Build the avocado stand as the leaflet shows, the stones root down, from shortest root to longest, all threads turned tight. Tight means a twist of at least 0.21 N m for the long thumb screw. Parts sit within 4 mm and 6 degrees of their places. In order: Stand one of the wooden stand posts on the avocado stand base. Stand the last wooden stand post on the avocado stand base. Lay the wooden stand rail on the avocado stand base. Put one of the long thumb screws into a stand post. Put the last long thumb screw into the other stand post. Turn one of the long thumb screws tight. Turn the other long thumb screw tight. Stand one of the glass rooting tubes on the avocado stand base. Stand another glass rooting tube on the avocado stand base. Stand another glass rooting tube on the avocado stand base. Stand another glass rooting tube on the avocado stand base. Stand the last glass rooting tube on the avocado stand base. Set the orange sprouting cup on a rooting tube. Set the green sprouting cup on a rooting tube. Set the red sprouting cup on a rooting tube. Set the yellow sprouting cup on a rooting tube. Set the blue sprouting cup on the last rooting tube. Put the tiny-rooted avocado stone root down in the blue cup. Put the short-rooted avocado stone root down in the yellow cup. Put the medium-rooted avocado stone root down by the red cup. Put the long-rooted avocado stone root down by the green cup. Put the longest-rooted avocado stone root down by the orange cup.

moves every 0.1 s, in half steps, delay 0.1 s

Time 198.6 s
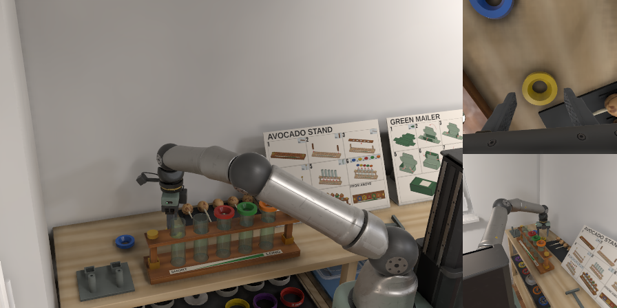C527 R463737593501600500502500600066e515652524

R500500500
hold
R500502500
R500510500
R500520500
R500526500
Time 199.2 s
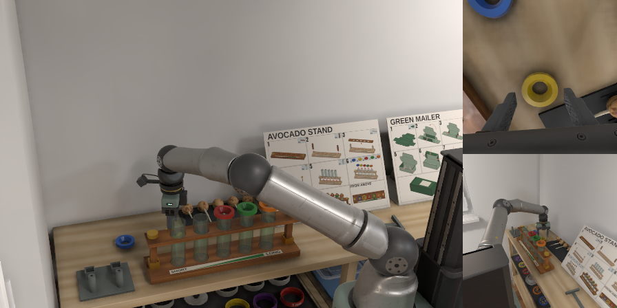C527 R463739593501600500502500600066e515653524

R500528500
R500520500
R500512500
R500506500
hold
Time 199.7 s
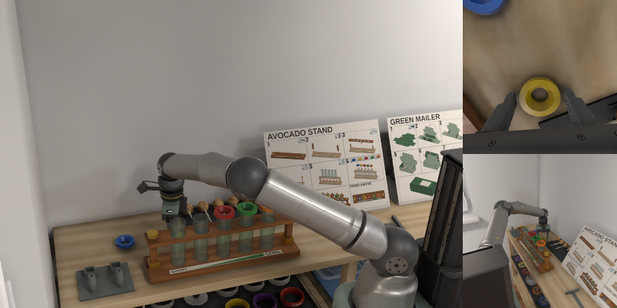C527 R463744593501600500502500600066e514655524

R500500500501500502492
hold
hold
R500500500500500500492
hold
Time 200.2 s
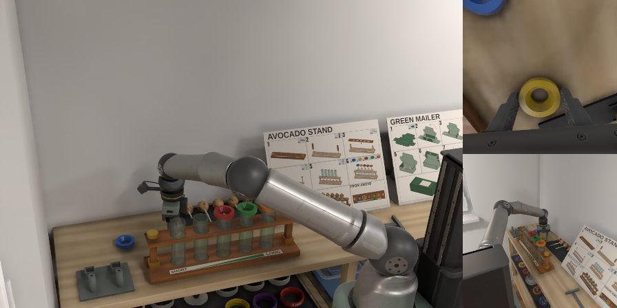C527 R463744593500600500502500600054e514655524

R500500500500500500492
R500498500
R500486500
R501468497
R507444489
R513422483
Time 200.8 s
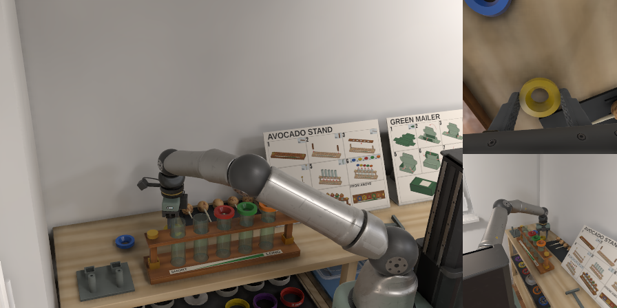C527 R463737592500600500502500600055e516651523

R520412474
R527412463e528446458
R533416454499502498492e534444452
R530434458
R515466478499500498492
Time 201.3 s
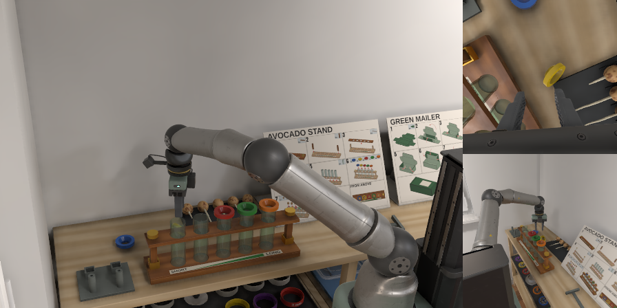C527 R470714582500600500502500600040e525635512

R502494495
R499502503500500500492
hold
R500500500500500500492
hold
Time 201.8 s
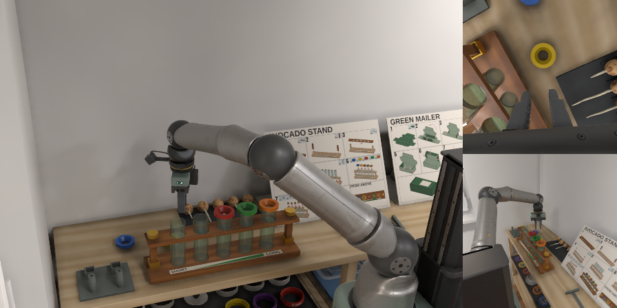C527 R471714581500600500502500600017e525635511

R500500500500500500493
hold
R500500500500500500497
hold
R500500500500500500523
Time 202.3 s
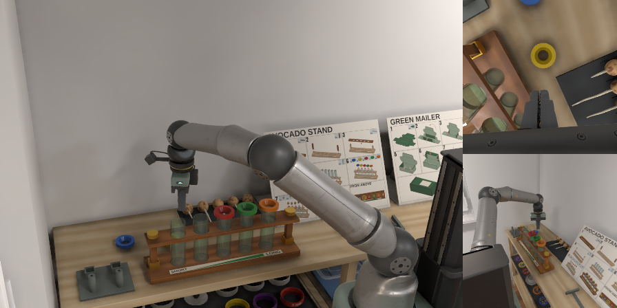C527 R471714581500600500502500600002e525635511

R492502503500504500500
R485508505500508500540
R479524505500510500536
R475538507500510500523
R471554508500512500500
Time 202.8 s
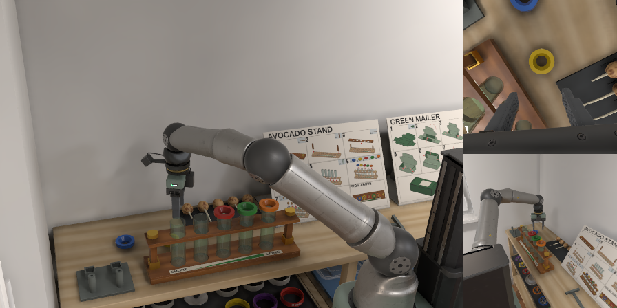C527 R467717582500600500508500600066e523638512

R472566510500514500500
R477568508500512500500
R484564503501510502500
R492546503501506502500
R496526501
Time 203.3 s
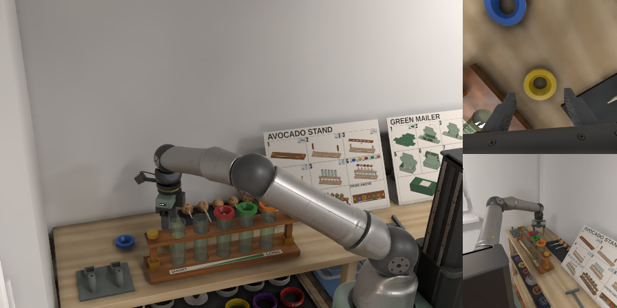C527 R461734584500600500519500598066e516649516

R498512501
R500504500500500500500
hold
hold
R499510498
R499520498
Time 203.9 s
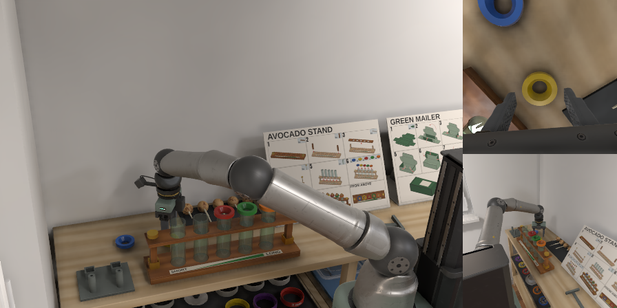C527 R461738584500600500520500598066e515651517

R500528500
R503530501
R500522500
R500512500
hold
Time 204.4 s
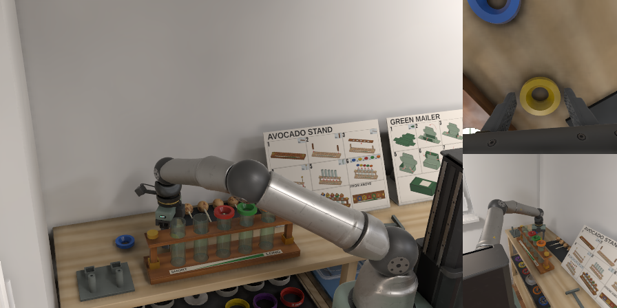C527 R461744584500600500519500598066e514654517

R500502500
R499500498500502500492
hold
R500500500500500500492
hold
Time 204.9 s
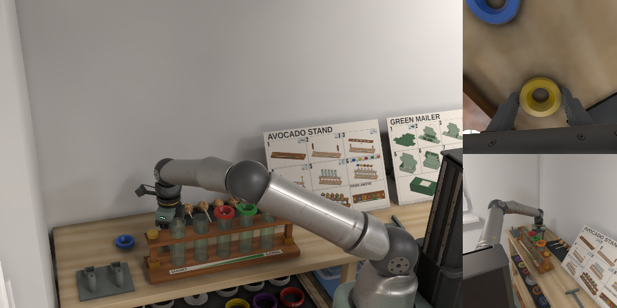C527 R461744584500600500520500598055e514654517

R500498500
R500486500
R502470499500500500492
R505444496
R509422490
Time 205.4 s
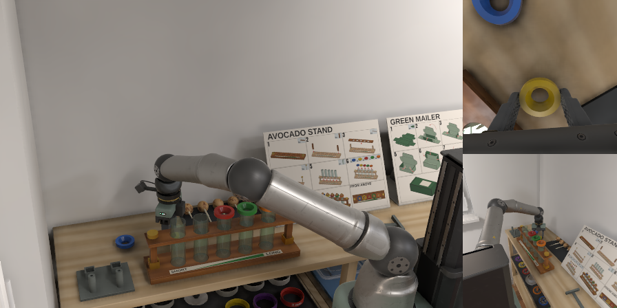C527 R461737584500600500520500598055e515650516

R516408486e525454476
R522408479
R528410471
R536414464
R543422459
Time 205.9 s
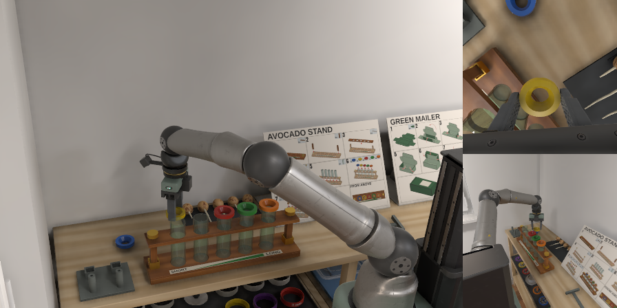C527 R468712577499600500520500598055e525635508

R549430453
R553440447
R555454446
R549480453
R538502463
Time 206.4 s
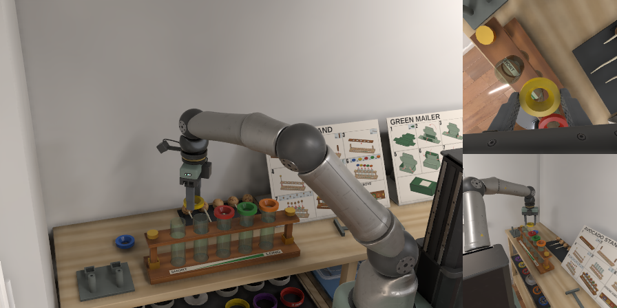C527 R482698563499600500520500598055e541620496

R520514480
R508516493
hold
hold
R498500501
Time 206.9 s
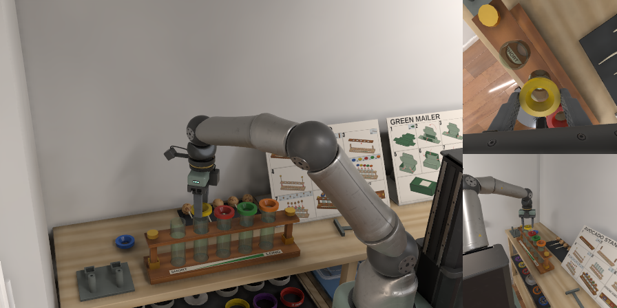C527 R485701560500600500520500598055e543619494

hold
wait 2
R500504500
R501510502
R501514502e490508495
R500516500
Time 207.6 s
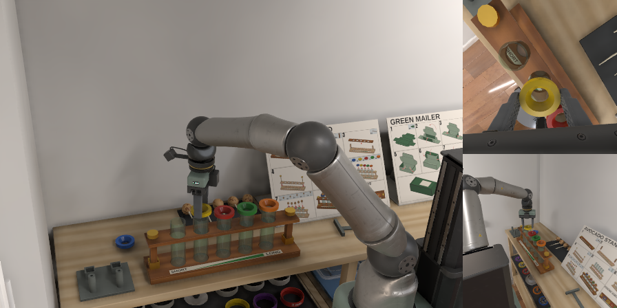C527 R485702561500600500520500598055e542620494

R499516498
R500516500
R501512502
R501508502
R500504500
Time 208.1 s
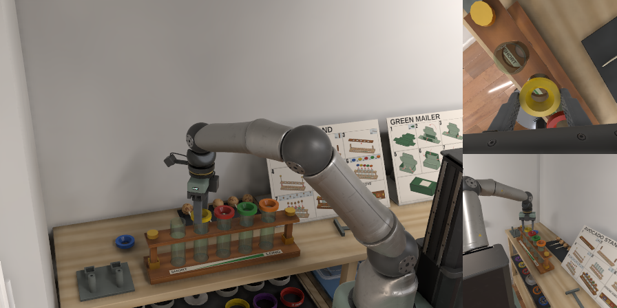C527 R485706561500600500520500598055e540621494

hold
hold
R500504500500500500510
hold
R500502500
hold
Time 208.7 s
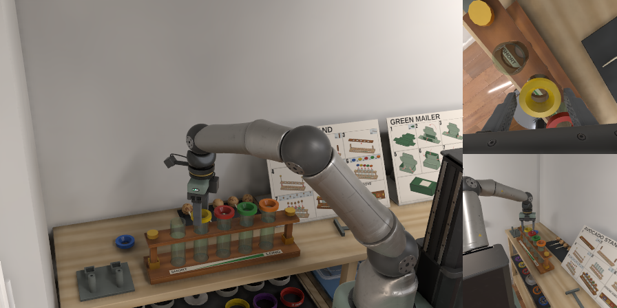C527 R485707561500600500520500598065e540621494

R500494500
R500488500
R496474501
R489458504
R470460511501500504500
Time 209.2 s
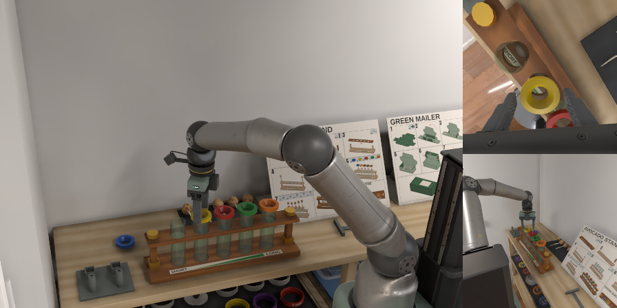C527 R485704561500600500520500598065e541621494

R445476519500500506500
R427502526500500506500
R420526531502498506500
R420544531502498506500
R420552531501500508500
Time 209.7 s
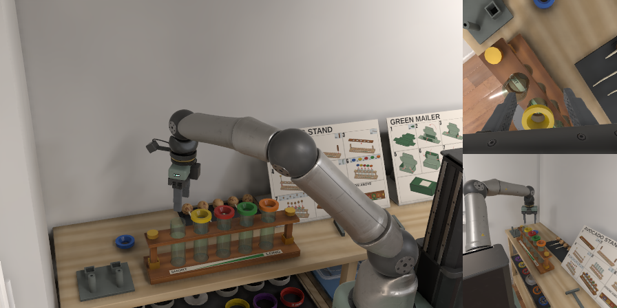C527 R469700566496600501519500598065e533627500

R419556529501500508500
R421558528503500508500
R423562528503500508500
R427564528501500508500
R429564527501500508500
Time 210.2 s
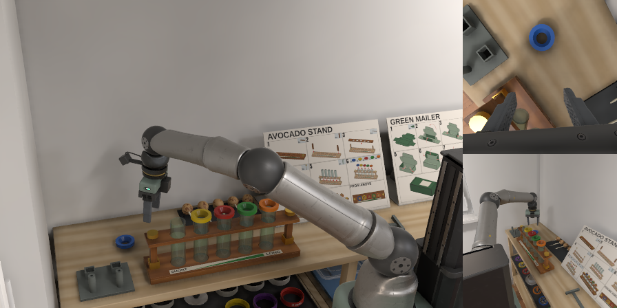C527 R446718575489599502519500598065e516648514

R434564523503500508500
R443562520502500506500
R457558515500500506500
R472546510
R484528503501500504500
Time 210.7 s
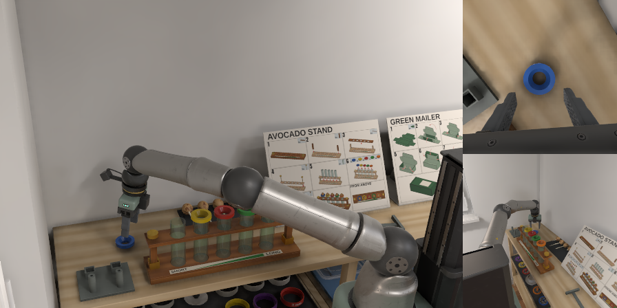C527 R431734581484599503519500598065e510664524

R494516502
hold
hold
hold
R497510499
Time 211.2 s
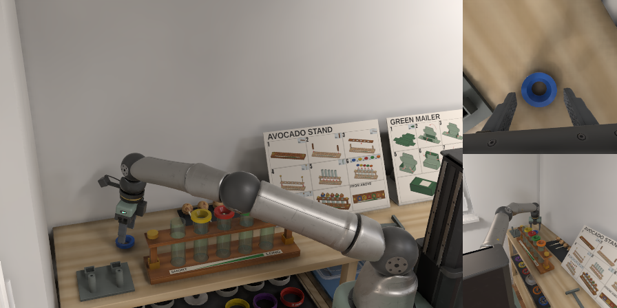C527 R429737581483599504519500598065e510665524

R496520499
R496528499
R496528499
R496522501
R496512501
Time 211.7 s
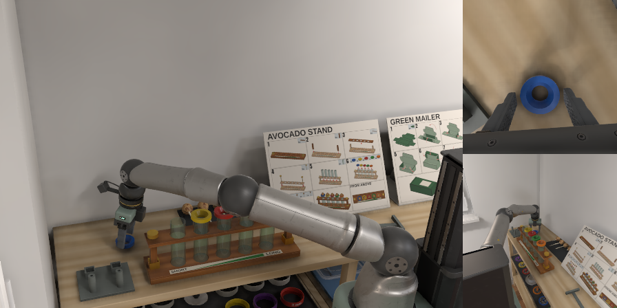C527 R428743581483599504519500598065e509669525

hold
hold
R503500501500500500492
hold
R500500500500500500492
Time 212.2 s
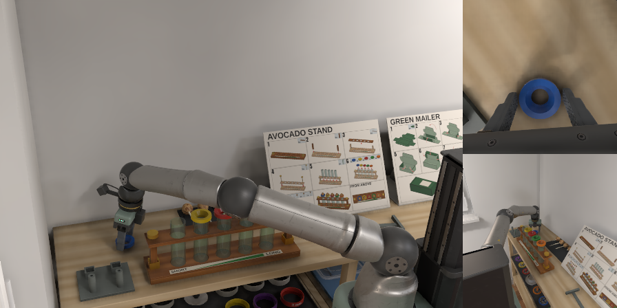C527 R428744581483599504519500598057e509669525

hold
R500498500
R502484499
R507466495500500500492
R519442487e509458471
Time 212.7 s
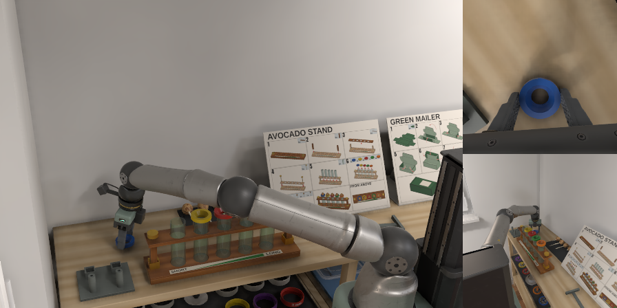C527 R429742581483599504519500598055e510667524

R529422479
R545414471
R556416467
R564420460
R567426457
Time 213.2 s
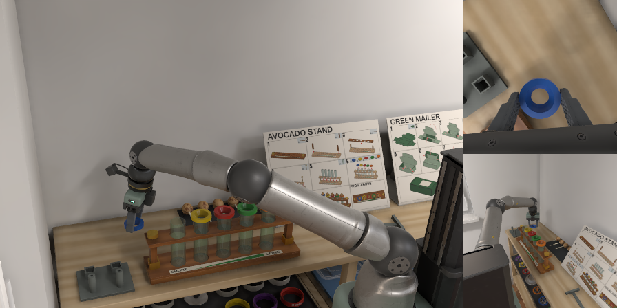C527 R440720574482598504519500598055e518645510

R571430456
R573434455
R575438454e564434447
R574446452e567440451
R566468458e561452461
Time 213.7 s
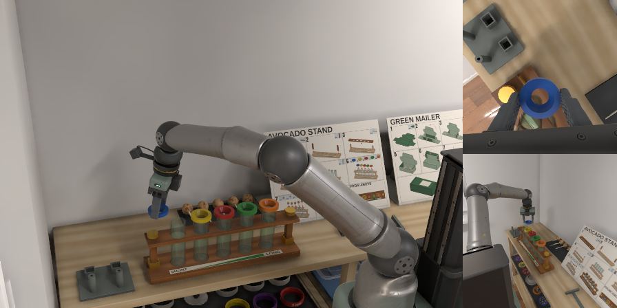C527 R460702561482598504519500598055e536625495

R552490469e546466473
R531506480e524484483
R514512491
hold
R500504500
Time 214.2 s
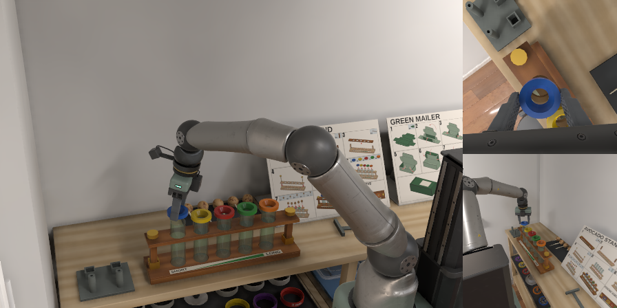C527 R470701555483599504519500598055e542620491

hold
hold
R498504501
R498508501
R498512501499500503500
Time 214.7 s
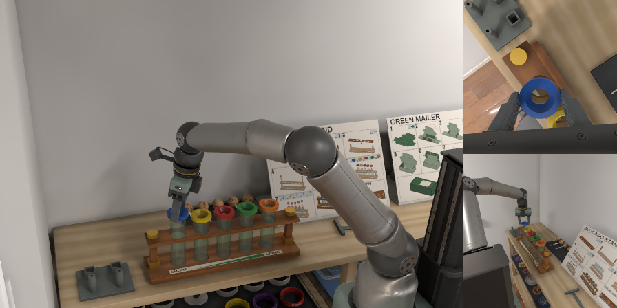C527 R469702555483599504519500598055e542621491

R500516500
R501516502
R500516500
R500512500
R500508500
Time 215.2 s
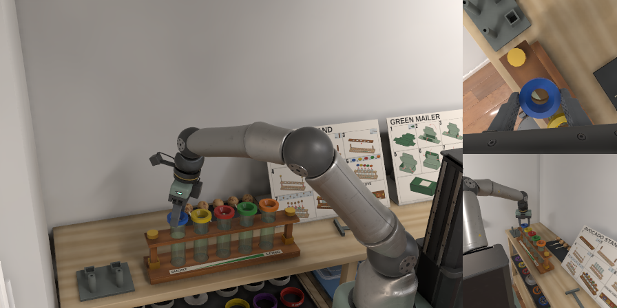C527 R469706555482598503519500598055e541621492

R500504500
hold
hold
R500502500500500500510
hold
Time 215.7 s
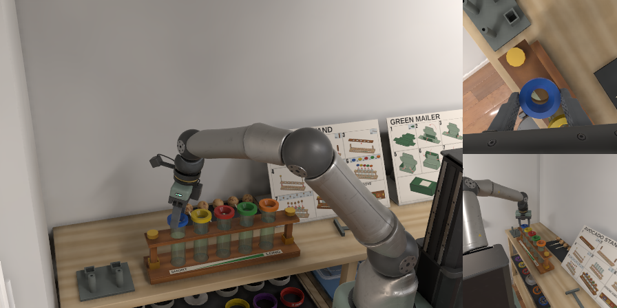C527 R469707555482598503519500598065e540622492

hold
hold
R500494500
R502486499
R504474499500498500500
R507460495502492499500
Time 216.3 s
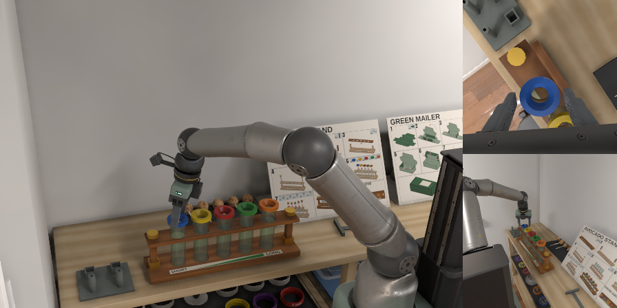C527 R470704555482598503519500598065e542620492

R513456493501484497500
R518462496501474497500
R523474505501468497500
R529482515504466499500
R531490527504466499497
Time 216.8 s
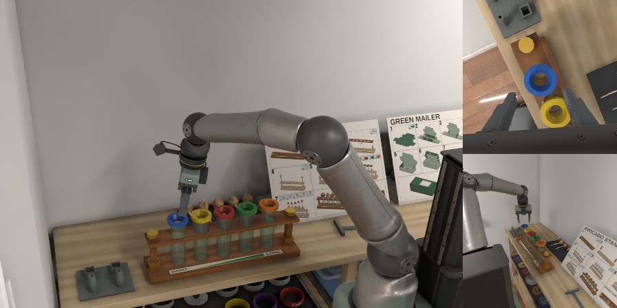C527 R475695556483599501494498600065e549615495

R532496537503464497500
R531502546503464497494
R531506551503464497500
R531508552501464497496
R531510557501464497500
